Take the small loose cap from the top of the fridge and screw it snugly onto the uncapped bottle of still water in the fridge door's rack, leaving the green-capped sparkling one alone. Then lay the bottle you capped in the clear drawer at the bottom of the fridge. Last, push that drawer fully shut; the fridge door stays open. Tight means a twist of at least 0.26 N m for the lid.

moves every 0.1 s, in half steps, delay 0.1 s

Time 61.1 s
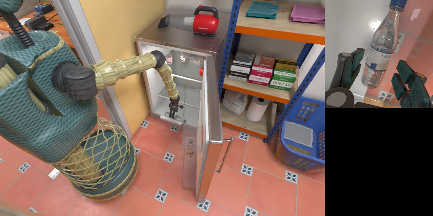C549 R495837524498600510456508410063e476660499

R493428474499498463500
R484436459497500464481
R475456432492502471500
R464480411489506479478
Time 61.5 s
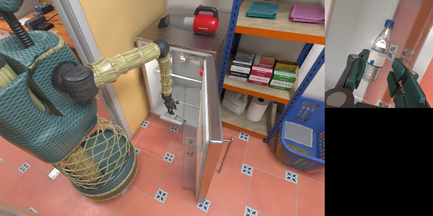C549 R492821515526596508461518410033e482646497

R462496399487508484500
R461506397486508486484
R463516404490508487500
R468528417497508486494
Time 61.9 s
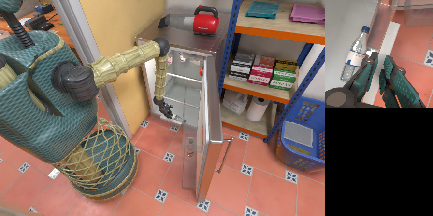C549 R484821496536593499458515411002e481649497

R483542450512506485500
R496554488527502487500
R504550506530500490500
R505540510524498492500
